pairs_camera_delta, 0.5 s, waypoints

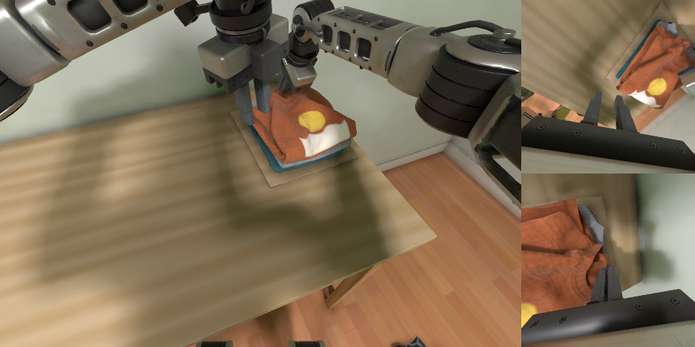R 58 -220 648, -17 24 96, -35 -92 16, 2. L -8 -99 399, 10 58 81, 70 -62 36, 24. Base. Head 0 52. Camera 1262, 0 -62 -79

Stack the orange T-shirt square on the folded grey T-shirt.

R: position x=+0 y=-4 z=-6 grip=+18 | base forward=+0 left=+0 turn_left=+0.0 | head pan=-0.1 tilt=+0.0
